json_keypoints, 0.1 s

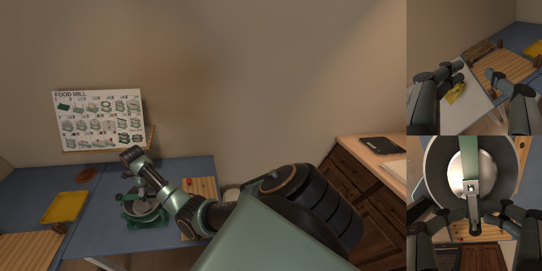R 567 -181 227, -1 0 -100, 72 -70 0, 25, tips 0 -21 129, 12 21 130, -12 20 130. L 508 368 364, 84 43 -34, 29 -87 -39, 32, tips 0 25 145, 12 -24 147, -12 -24 147. Base. Head -48 40. Camera 110 -63 896, 51 -57 -64, -75 -66 0
{"right": {"points": [567.8, -181.3, 347.0, 550.9, -165.8, 227.1, 583.0, -197.1, 226.9], "thumb": [0.0, -21.4, 129.3], "index": [11.5, 20.7, 130.3], "middle": [-11.5, 20.5, 130.5]}, "left": {"points": [407.1, 316.0, 404.3, 515.3, 344.8, 353.8, 499.9, 390.5, 373.9], "thumb": [0.0, 25.1, 145.4], "index": [11.5, -24.4, 147.0], "middle": [-11.5, -24.0, 146.7]}, "base": [0.0, 0.0, 0.000], "head": [-0.844, 0.698]}

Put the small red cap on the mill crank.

{"right": {"points": [568.5, -181.4, 352.8, 551.2, -165.7, 232.9, 583.7, -197.4, 232.7], "thumb": [0.0, -21.7, 128.5], "index": [11.5, 20.8, 130.3], "middle": [-11.5, 20.3, 130.4]}, "left": {"points": [406.9, 315.9, 404.3, 515.2, 344.4, 353.7, 499.7, 390.6, 374.1], "thumb": [0.0, 25.7, 145.3], "index": [11.5, -24.5, 147.0], "middle": [-11.5, -24.8, 146.7]}}
